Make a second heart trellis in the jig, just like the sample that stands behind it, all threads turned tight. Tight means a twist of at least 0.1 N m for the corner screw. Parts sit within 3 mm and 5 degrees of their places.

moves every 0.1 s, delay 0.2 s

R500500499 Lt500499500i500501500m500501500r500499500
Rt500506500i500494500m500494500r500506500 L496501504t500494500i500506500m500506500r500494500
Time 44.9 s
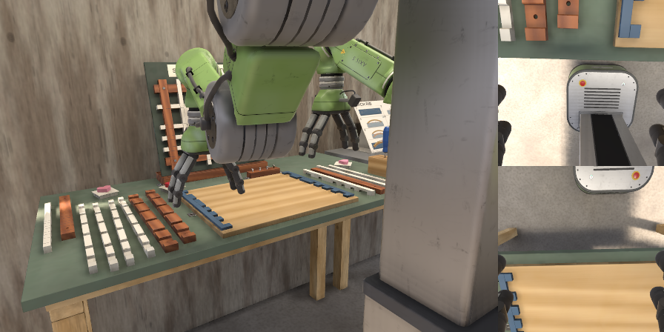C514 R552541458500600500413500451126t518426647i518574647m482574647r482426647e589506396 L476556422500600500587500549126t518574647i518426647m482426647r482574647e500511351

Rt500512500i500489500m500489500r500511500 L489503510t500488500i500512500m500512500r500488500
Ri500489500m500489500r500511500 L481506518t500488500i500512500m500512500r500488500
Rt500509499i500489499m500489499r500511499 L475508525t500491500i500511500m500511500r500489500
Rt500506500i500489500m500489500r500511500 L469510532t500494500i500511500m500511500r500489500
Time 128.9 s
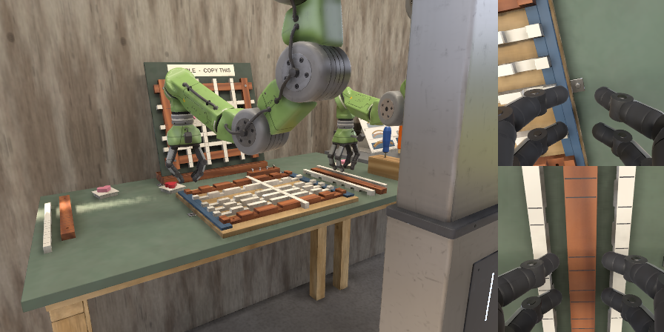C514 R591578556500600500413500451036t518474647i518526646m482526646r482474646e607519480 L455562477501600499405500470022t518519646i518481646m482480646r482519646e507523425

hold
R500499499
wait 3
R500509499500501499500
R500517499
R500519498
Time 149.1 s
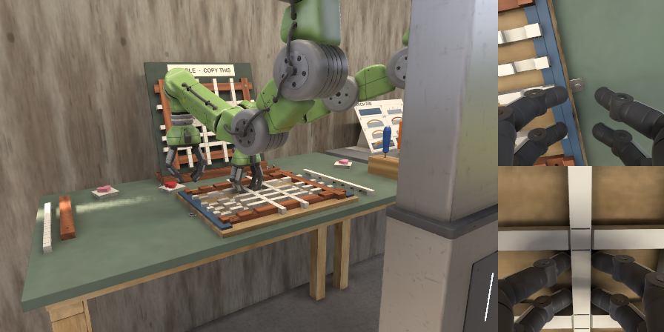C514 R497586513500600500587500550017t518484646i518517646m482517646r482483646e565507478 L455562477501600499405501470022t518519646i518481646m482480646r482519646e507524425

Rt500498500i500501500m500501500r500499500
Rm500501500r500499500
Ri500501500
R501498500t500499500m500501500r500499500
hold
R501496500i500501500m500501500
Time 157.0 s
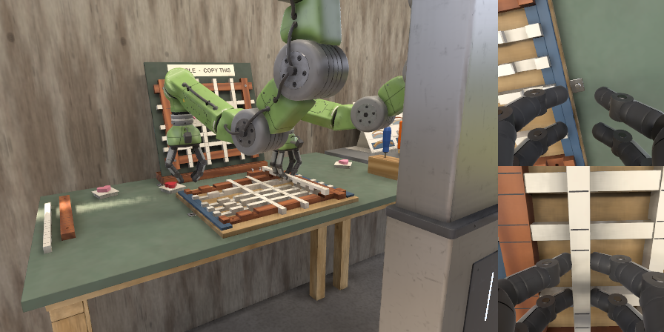C514 R532578533500600500413500451010t518487646i518513646m482513646r482487646e587522479 L455562477501600499405500470022t518519646i518481646m482480646r482519646e507524425

R501506499500501500500
R501508499
R501507499
R501506500
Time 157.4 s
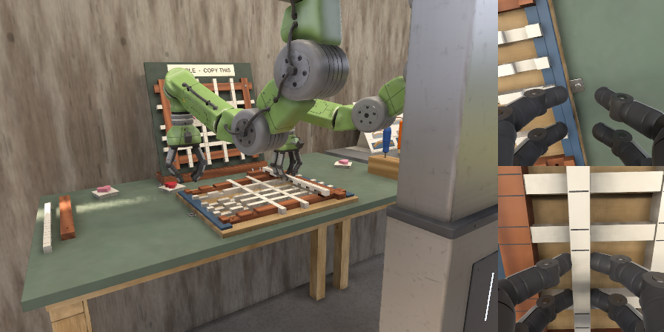C514 R533580533500600500413500451010t518487646i518513646m482513646r482487646e588522479 L455562477501600499405500470022t518519646i518481646m482480646r482519646e507524425

R501505500
R501505499
R501505499t500517491i500474487m500474487
R501506499
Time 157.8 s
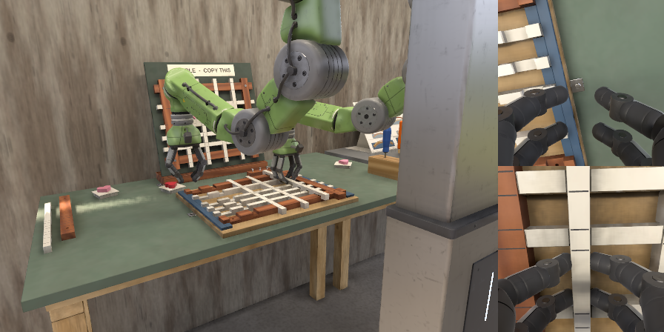C514 R533582533500600500413500451010t518487646i518513646m482513646r482487646e588523479 L455562477501600499405500470022t518519646i518481646m482480646r482519646e507524425

R501506499
R501504499t500518491m500473486r500526486
Ri500473486r500527486
Rt500519490m500472485r500528485
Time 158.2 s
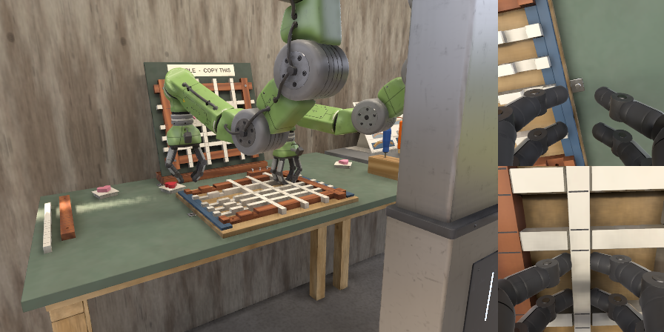C514 R533585533500600500413500452010t518487646i518513645m482513646r482487646e588523479 L455562477501600499405500470022t518519646i518481646m482480646r482519646e507524425

Ri500472485
Rt500515494i500479490m500478490r500522490
Rt500505498i500492497m500492497r500508497
R501500499t500499500i500501500m500501500r500499500
R501499499t500499500i500501500m500501500r500499500
Rt500498500i500502500m500502500r500499500
R501499499t500498500i500502500m500502500r500498500
R501497499t500497500i500503500m500503500r500497500
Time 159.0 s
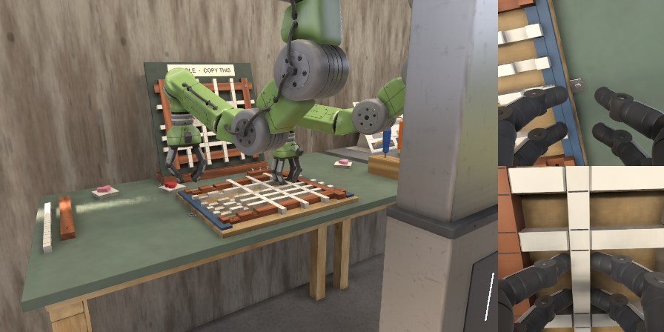C514 R533585533500600500413500451014t518485646i518515646m482515646r482485646e588523479 L455562477501600499405500470022t518519646i518481646m482480646r482519646e507524425

R501487500
R503477501t500498500i500502500m500502500r500497500
R512469505500503500500t500493500i500508500m500508500r500492500
R523466511500508499500t500493500r500492500
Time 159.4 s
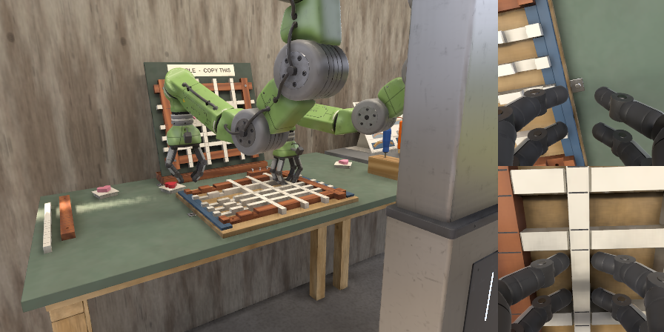C514 R533583533500600500413500451019t518482646i518518646m482518646r482483646e588523478 L455562477501600499405500470022t518519646i518481646m482480646r482519646e507524425

R536465519499513499500t500494500
R546466524499517500500
R552468527499520500500
R554469528500522499500
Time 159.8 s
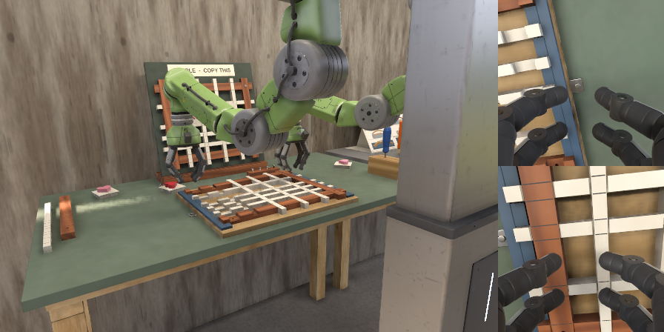C514 R541570537500600500408500460033t518476646i518524646m482525646r482475646e591520479 L455562477501600499405501470022t518519646i518481646m482480646r482519646e507524425

R554470529500524499500
R554470528500525499500e514480514 Le499501501
R554470528500525499500
R554470528500525499500
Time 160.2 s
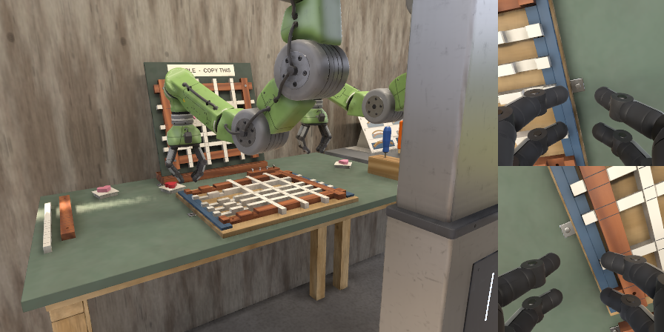C514 R562557548499600500401499489035t518475646i518525646m482525646r482474646e597516483 L455562477501600499405501470022t518519646i518481646m482480646r482519646e507524425

R554470528500525499500
R554469528500524499500
R553470527500522499500
R551471526500519500500
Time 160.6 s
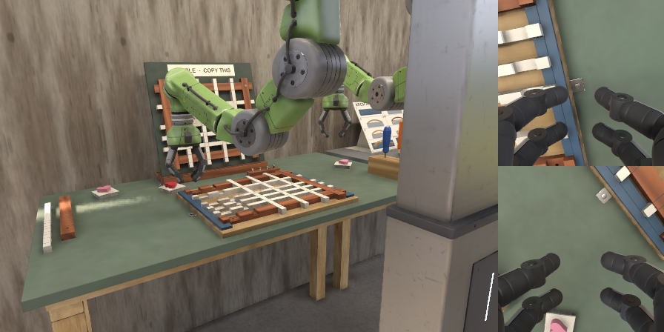C514 R584545560499600500403499525035t518475646i518525646m482525646r482474646e603508490 L455562477501600499405501470022t518519646i518481646m482480646r482519646e507524426

R546473523500516500500
R540477520500512499500
R530482515500508499500
R522486510501504499500
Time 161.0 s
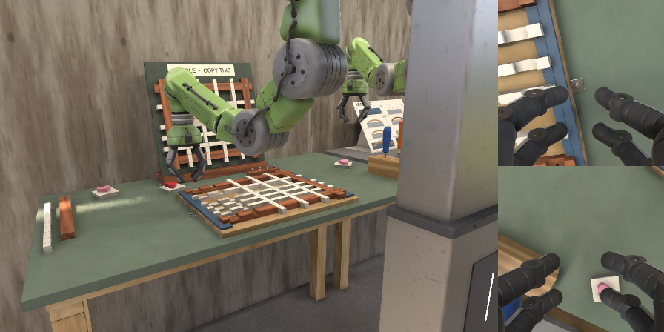C514 R604533571499600500414499550035t518475646i518525646m482525646r482474646e610498499 L455562477501600499405500470022t518519646i518481646m482480646r482519646e507524426

R512492504
hold
R500499499
hold
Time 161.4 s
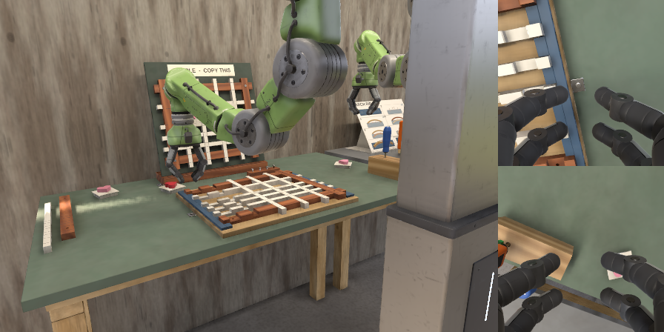C514 R614528576499600500418500557035t518475646i518525646m482525646r482474646e614493504 L455562477501600499405500470022t518519646i518481646m482480646r482519646e507524425

hold
hold
hold
B502502500
B506508500
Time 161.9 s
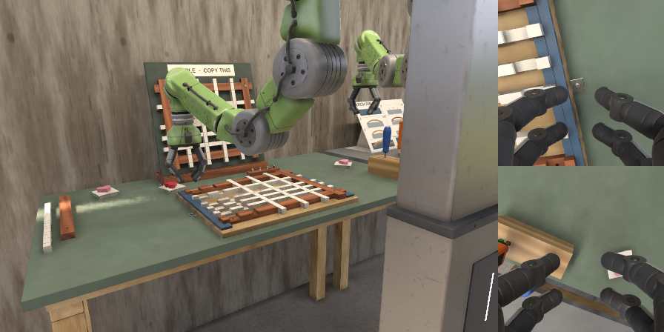C514 R614528576500600500418500557035t518475646i518525646m482525646r482474646e613493504 L455562477501600499405500470022t518519646i518481646m482480646r482519646e507524425

B513517500
B520526499
B526534499
B531542500
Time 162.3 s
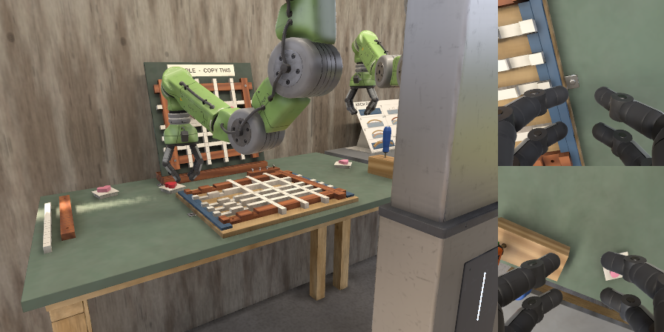C514 R608528577499600500418499557035t518475646i518525646m482525646r482474646e606493505 L449561478500600499405500470022t518519646i518481646m482480646r482519646e499524427

B536548500
B540552499
B542555499
B542556499
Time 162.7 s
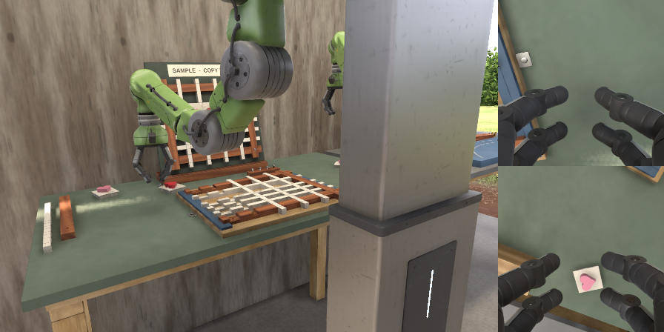C514 R583528580500600500418500557035t518475646i518525646m482525646r482474646e583493508 L424562482501600499405500470022t518519646i518481646m482480646r482519646e476524430

B542556499
B540554499
B538551500
B534545500
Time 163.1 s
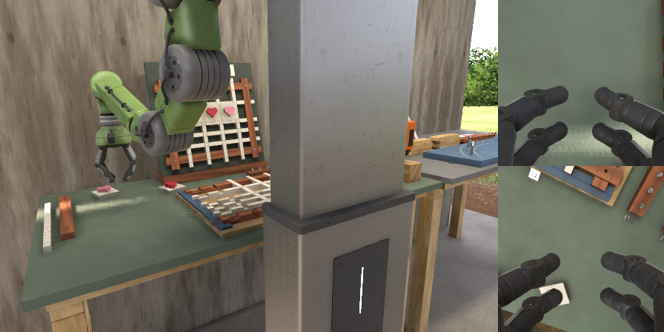C514 R555528584500600500418500557035t518475646i518525646m482525646r482474646e555493512 L396562486501600499404500471022t518519646i518481646m482480646r482519646e447524434

B530539500
B524532499
B517523499
B510514500
